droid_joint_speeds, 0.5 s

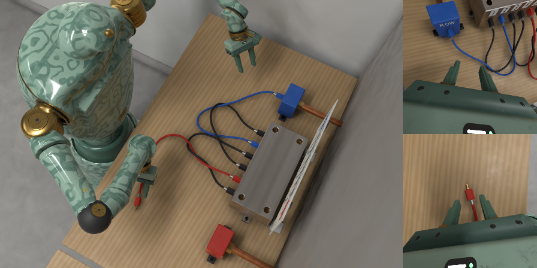R joints 99 34 -117 131 -152 123 134, 352 -223 876, 11 -48 -87, -97 -24 1, 44. L joints 108 83 -101 120 -112 65 -10, 484 346 991, 46 -27 -85, -50 -86 1, 44. Torso joints 297. Base. Camera 708 -504 2415, -16 35 -92, 88 47 2

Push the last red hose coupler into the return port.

[-0.12, 0.06, -0.19, -0.04, -0.25, -0.24, -0.10, 0.96, 0.00, 0.00, 0.00, 0.00, 0.00, 0.00, 0.00, 0.60, 0.000, 0.000, 0.000, 0.000]
